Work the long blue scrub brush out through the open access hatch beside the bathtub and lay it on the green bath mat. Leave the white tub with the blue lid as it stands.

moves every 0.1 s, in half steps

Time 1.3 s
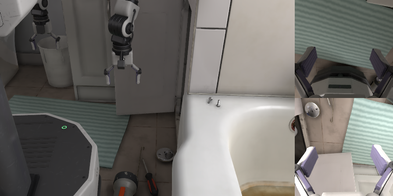C532 R480629487500600500400500492096e502504513 L384631569500600500600500508096e360536506

R500498500 L499496496
R502520510497494503500 L492498497499500496500
R506552526492482512500 L483498496496500491500
R514570535487474516500 L480500497494500485500
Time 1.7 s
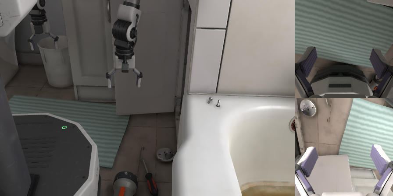C532 R481637491494600495402494484096e500507514 L382631569504600498600496508096e359535506

R522572539484470513500 L480498497493500483500
R528558534481470507500 L480496499494500485500
R531546529481470501500 L480494499496500484500
R531536524483472496500 L480494499498500484500
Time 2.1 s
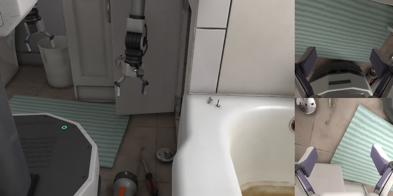C532 R487649498493598480408486464096e494517516 L378631570516599494598485509096e353535508

R536530525483470490500 L479492502498500484500
R539524523482470486500 L480490504498500484500
R539518521482470481500 L482490503498500484500
R538512520485472478500 L484490504499500487500
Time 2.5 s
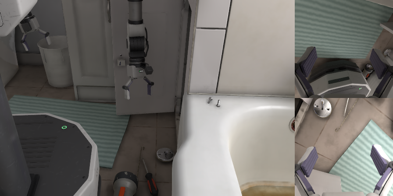C532 R496654503509594467416488446096e487524518 L374629571527596493596474509096e348535509

R538508520487472477500
R538504520487472477500 L497496497501498497500
R537502518486472475500
R536500516488474475500
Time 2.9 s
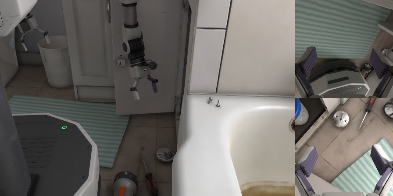C532 R504656507531587461428495431096e481529519 L374629572529596494595472509096e346534510

R536498514490474474500
R533496513490472474500
R533496513489472472500
R533494513492474473500
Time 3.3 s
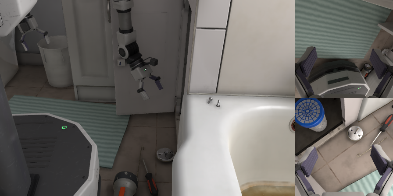C532 R512655510554575463442502418096e475536518 L374629572529596494596472509096e346534510

R533492513492474473500
R531492514492474473500
R531492514492474473500
R530490512492474473500
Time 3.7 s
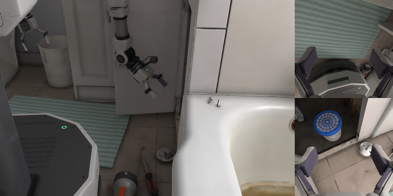C532 R519654514574561471460506409096e472542517 L374629572529596494596472509096e346534510

R529488514491472471500
R529488514491472471500
R530488512492474473500
R529486514493474472500
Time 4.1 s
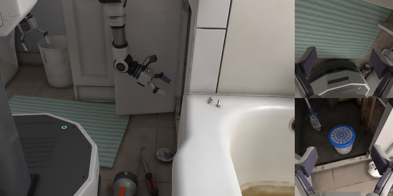C532 R526651518589543484479506402096e469550514 L374629572529596494596472509096e346534510

R527486515493472472500
R527486513493472472500
R526486511493474472500
R524484512494476474500
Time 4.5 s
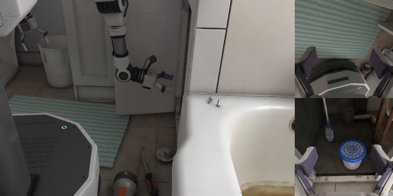C532 R532649521597524500500503400096e469558509 L374629572529596494596472509096e346534510

R521486511495476476500
R516488509497482482500
R508494503498490490500
R502496499
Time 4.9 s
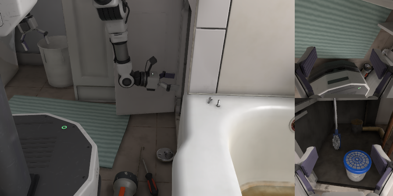C532 R535647523599513511511500401096e470563506 L374629572529596494596472509096e346534510

R499498496500500500500
hold
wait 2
R502496499
R501494497
